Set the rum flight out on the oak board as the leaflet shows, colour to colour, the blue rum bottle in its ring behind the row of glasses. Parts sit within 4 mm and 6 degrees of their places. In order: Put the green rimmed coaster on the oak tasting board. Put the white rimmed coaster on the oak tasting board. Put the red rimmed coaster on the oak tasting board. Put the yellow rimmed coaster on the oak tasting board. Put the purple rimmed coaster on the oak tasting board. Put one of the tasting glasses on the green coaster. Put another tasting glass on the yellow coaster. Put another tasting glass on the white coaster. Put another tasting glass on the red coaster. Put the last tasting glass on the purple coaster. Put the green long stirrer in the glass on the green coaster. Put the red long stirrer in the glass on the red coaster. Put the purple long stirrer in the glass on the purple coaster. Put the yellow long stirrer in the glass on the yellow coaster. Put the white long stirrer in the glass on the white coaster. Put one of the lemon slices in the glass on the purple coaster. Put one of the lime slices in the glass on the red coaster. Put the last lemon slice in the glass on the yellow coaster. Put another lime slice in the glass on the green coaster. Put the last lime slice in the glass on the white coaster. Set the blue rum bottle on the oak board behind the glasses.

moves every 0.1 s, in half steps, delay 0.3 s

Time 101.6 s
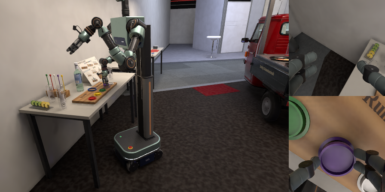C522 R395642691500600500449500586052t500465645i512534646m488534646e459570737 L384534532428564475467500594065t500542646i512460647m488459647e468563554

R503506502
R504512501
R504514501
R503510500
R502510501
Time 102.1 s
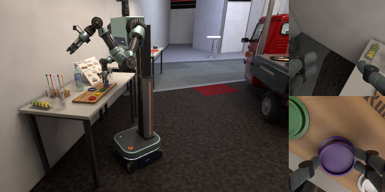C522 R395644692500600501449500586052t500465645i512534646m488534646e459570736 L384534532428564475467500594065t500542646i512460647m488459647e468563554

R502508501t500509498i500493499m500493499
R502504501t500503500i500498500m500498500
R500502500t500499500i500501500m500501500
Rt500498500i500502500m500502500
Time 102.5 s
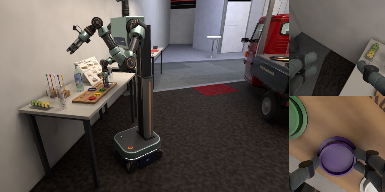C522 R395646691500600501449500586053t500465645i512535646m488534646e459570736 L384534532428564475467500594065t500542646i512460647m488459647e468563554

Rt500497500i500503500m500503500
Rt500496500i500504500m500504500
Rt500496500i500504500m500504500
hold
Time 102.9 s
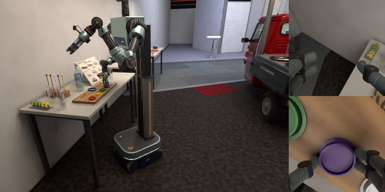C522 R395646691500600500449500586057t500462645i512537647m488536647e459570735 L384534532428564475467500594065t500542646i512460647m488459647e468563554

hold
hold
R502500504
hold
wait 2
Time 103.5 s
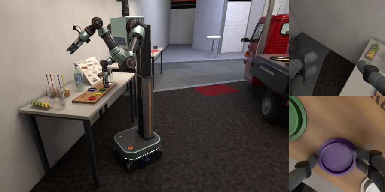C522 R395646691500600500449500586064t500459645i512540647m488540647e459570736 L384534532428564475467500594065t500542646i512460647m488459647e468563554

R502482501 L505510494500496500500
R499464502 L509524482500492500500
R487448497500498500500 L516538470500488500500
R473438489499496502500 L522552459500484500500
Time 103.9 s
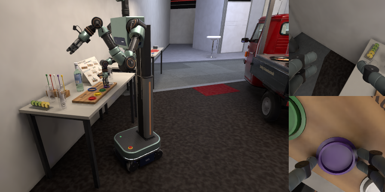C522 R395646692500600500449500586064t500459645i512540647m488540647e459570736 L384534532428564474467500594065t500542646i512460647m488459647e469564554

R452436477499494502500 L524564450500480500500
R432434470498492503500 L524574443500478500500
R426436465495492506500 L523576442499476502500
R424436464494492508500 L526578441499476502500
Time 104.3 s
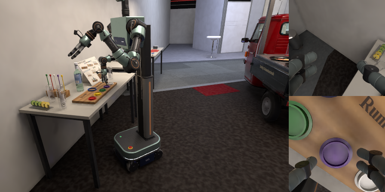C522 R391635690499600500448500585064t500459645i512540647m488540647e453572738 L387544524431564467457500590065t500542646i512460647m488459647e482566554

R427436463491492511500 L527576443500476500500
R430436463490494515500 L526574444500476500500
R431432461489494517500 L527576443500476500500
R431428461486494517500 L528578441500476500500
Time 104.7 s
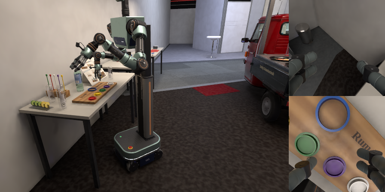C522 R374621682494600496442500582064t500459645i512540647m488540647e435578735 L392562510437564456442500582065t500542646i512460647m488459647e494567555

R436430462486494517500 L526576441499476502500
R436428462485494519500 L526578441498476499500
R438426462482494519500 L524574443498476499500
R440426463482496519500 L525570446499478502500
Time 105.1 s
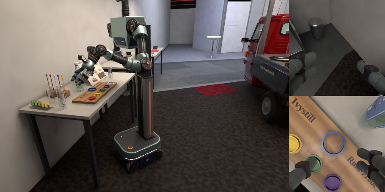C522 R359606673482598487439500579065t500459645i512540647m488540647e420580731 L398579497446565446429500570065t500542646i512460647m488459647e498569559

R442424464482496519500 L521562453500480500500
R443422463483496522500 L519554459500482500500
R443422463483496522500 L513538470500488500500
R444422464482496519500 L509522482500492500500
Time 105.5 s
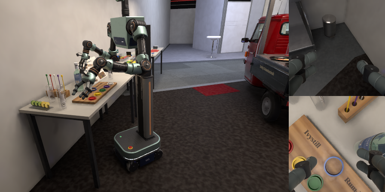C522 R345590664470592474436500577065t500459645i512540647m488540647e405578730 L404595484456564437418500557065t500542646i512460647m488459647e496571561

R446418465482496519500 L506508492
R449418465482496519500
R450414466484496518500 L502498504
R453412469485496516500
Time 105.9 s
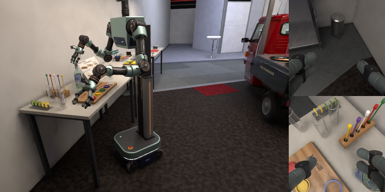C522 R332572655458582462433500575065t500459645i512540647m488540647e392575726 L406603477462565434413500550065t500542646i512460647m488459647e493572562

R459412471486496515500 L502498501
R464410472487496513500
R472416478490496510500
R482428484494496508500
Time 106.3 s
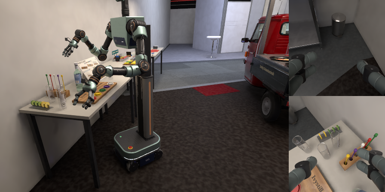C522 R321554647449571452431500573065t500459645i512540647m488540647e381570718 L406603478462565434413500550065t500542646i512460647m488459647e494572562

R490446490496498505500
R494464495
R498482499499500502500
hold
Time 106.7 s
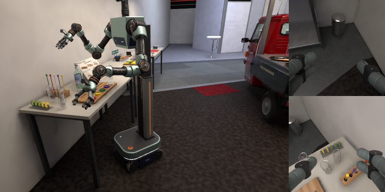C522 R315537642446565446429500570065t500459645i512540647m488540647e372564710 L406603477462565434413500550065t500542646i512460647m488459647e494572562

hold
R500498503
hold
hold
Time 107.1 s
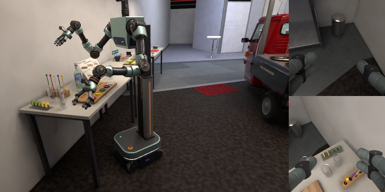C522 R314534642446564446429500570065t500459645i512540647m488540647e371563708 L406603478462565434413500550065t500542646i512460647m488459647e494572562

hold
R503498502 L500498503
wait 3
B498498497
B493492486
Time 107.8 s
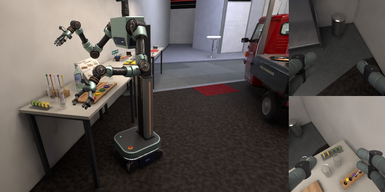C522 R314534642446564446429500570065t500459645i512540647m488540647e370563708 L406603478462565434413500550065t500542646i512460647m488459647e494572562

B485484472
L501490511 B477476458
L502486517497500500500 B470470446
B465465437
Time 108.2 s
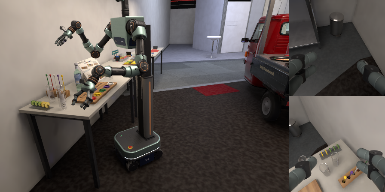C522 R314534650444564448432499573065t500459645i512540647m488540647e373563717 L399605483459565436415499553065t500542646i512460647m488459647e490572565

B461462432
B460461429
B461462430
B462464432
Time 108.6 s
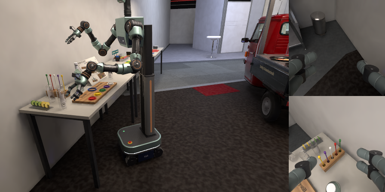C522 R320534703435564459447500585065t500459645i512540647m488540647e390563755 L373603522448564444427500568065t500542646i512460647m488459647e478572584

B466467439
B472472449
B479478461
B487487475
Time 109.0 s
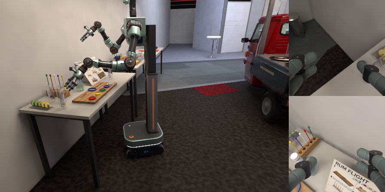C522 R337534754428564473465500594065t500459645i512540647m488540647e416563791 L352603567438564455442500581065t500542646i512460647m488459647e467572606

B495495489
hold
hold
hold
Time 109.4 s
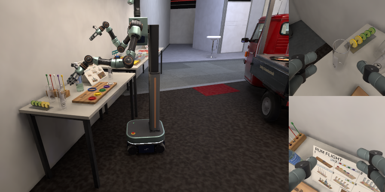C522 R347534775426564479473500596065t500459645i512540647m488540647e429563803 L347602587434564460449500586065t500542646i512460647m488459647e464572616

hold
hold
hold
hold
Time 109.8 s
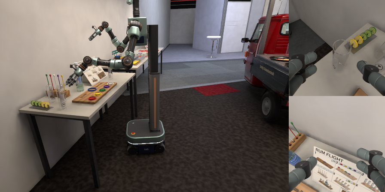C522 R346534772426564479473500596065t500459645i512540647m488540647e428563804 L346604585434564461449500586065t500542646i512460647m488459647e464572616

hold
hold
L508502503500506500500
L514508508500510500500
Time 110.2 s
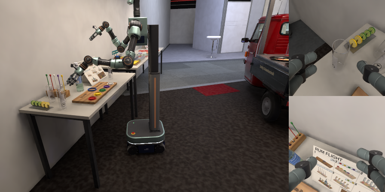C522 R347534773426564479473500596065t500459645i512540647m488540647e428563804 L346603585434564461449500586065t500542646i512460647m488459647e464572616

L511520506500512500500
L503530502500514500500
L494530498500510500500
L488520496500506500500
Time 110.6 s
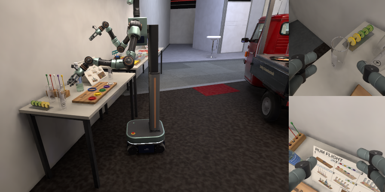C522 R347534773426564479473500596065t500459645i512540647m488540647e428563804 L348606586432564465454500589065t500542646i512460647m488459647e467572614

L491508498
hold
L503498502
hold
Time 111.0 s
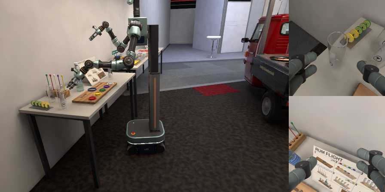C522 R346534773426564479473500596065t500459645i512540647m488540647e428563804 L346611586430565469459500591065t500542646i512460647m488459647e465572615

L501500498
L491508493
L478520486
L463534479
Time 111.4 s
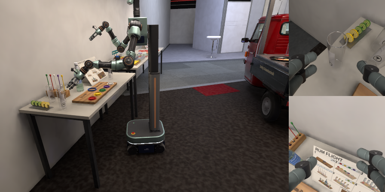C522 R347533773426564479473500596065t500459645i512540647m488540647e428563804 L346611586430565469459500591065t500542646i512460647m488459647e465572615

L453544476499500502500
L449544478
L455540480t500496500i500504500m500504500
L467528484t500488500i500512500m500512500
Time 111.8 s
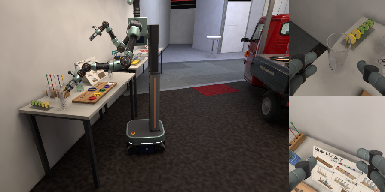C522 R347534773426564479473500596065t500459645i512540647m488540647e428563804 L338618581430564469459500591065t500542646i512460647m488459647e456571619

L480518490t500488500i500512500m500512500
L492508497t500488500i500512500m500512500
Lt500499500i500500499m500500499
Lt500494498i500504498m500502499
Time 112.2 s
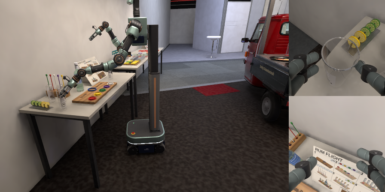C522 R346534773426564479473500596065t500459645i512540647m488540647e428563804 L330626578430564468459500591049t500533646i512468647m488467647e443567622

Lt500487496i500509497m500506498
Lt500484495i500512497m500510498
Lt500486496i500512498
Lt500484496i500515498m500512498
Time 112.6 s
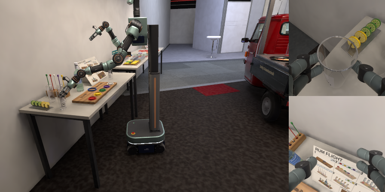C522 R347534773426564479473500596065t500459645i512540647m488540647e428563804 L330626578430564468459500591045t500531645i512469646m488470646e443567622

Li500515497
L503494500
L503482500
L502470504
L504464518500506503500
L510464536499514502500
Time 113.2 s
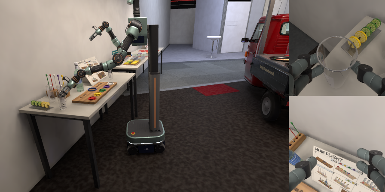C522 R346534773426564479473500596065t500459645i512540647m488540647e428563804 L330626578430564468459500591044t500531645i512470646m488471646e443567622

L517462556500524500500
L523462574500530500500
L532464586500532500500
L537464590502532501500
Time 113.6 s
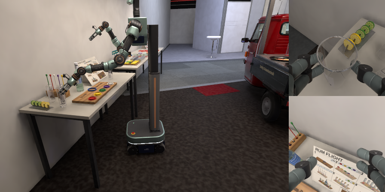C522 R346534773426564479473500596065t500459645i512540647m488540647e428563804 L330619583428564473466500594044t500531645i512470646m488471646e450570620

L543464592502532501500
L548468588500532500500
L552470586500530500500
L555470586500528500500
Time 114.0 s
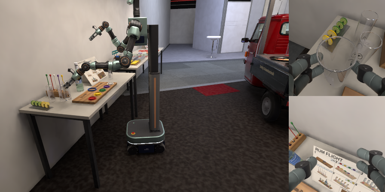C522 R346534773426564479473500596065t500459645i512540647m488540647e428563804 L337612602424564491488500599044t500531645i512470646m488471646e462573619

L562470586502528501500
L564474583502528501500
L568476581500526500500
L568476579501524498500
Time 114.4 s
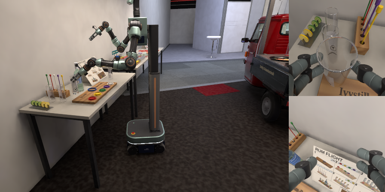C522 R346534773426564479473500596065t500459645i512540647m488540647e428563804 L348606621423564507510501600044t500531645i512470646m488471646e474575619

L572480577503524500500
L576484572502524501500
L581490571500524500500
L581500568500520500500
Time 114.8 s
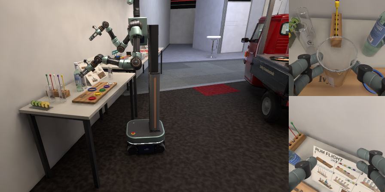C522 R347534773426564479473500596065t500459645i512540647m488540647e428563804 L362601638426564521528500596044t500531645i512470646m488471646e486575619

L578516566501518498500
L573532559501516498500
L557544550500512500500
L540546539502510501500
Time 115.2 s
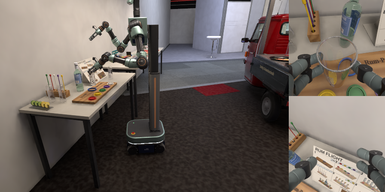C522 R347534773426564479473500596065t500459645i512540647m488540647e428563804 L380601654430564533543500590044t500531645i512470646m488471646e500575623

L524540524
L514530511
L506514505
hold
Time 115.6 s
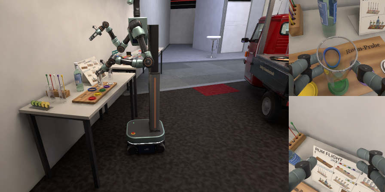C522 R347534773426564479473500596065t500459645i512540647m488540647e428563804 L391610664434564539550500586044t500531645i512470646m488471646e509576635

hold
hold
L507504495497500500500
L507512491496500502500
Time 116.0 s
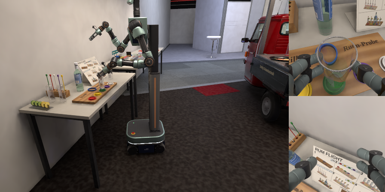C522 R346534773426564479473500596065t500459645i512540647m488540647e428563804 L391613665434564539551500586044t500531645i512470646m488471646e510577637

L506516492
L504512498499500502500
L503510500
L502510501t500488497i500510498m500509498
